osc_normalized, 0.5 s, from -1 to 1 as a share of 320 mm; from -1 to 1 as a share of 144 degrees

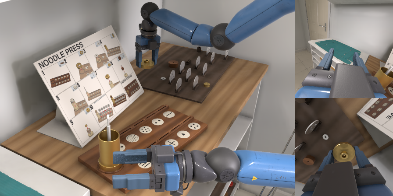R 619 -450 86, 5 -2 -100, 76 65 3, 67. L 533 336 191, 96 26 0, 26 -96 0, 63. Base. Camera 384 842 670, 15 -85 -50, -98 -18 1

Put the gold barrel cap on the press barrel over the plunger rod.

[-0.081, 0.232, 0.155, -0.011, -0.053, -0.018, -0.17, 0.000, 0.000, 0.000, 0.000, 0.000, 0.000, -0.34, 0.000, 0.000, 0.000]
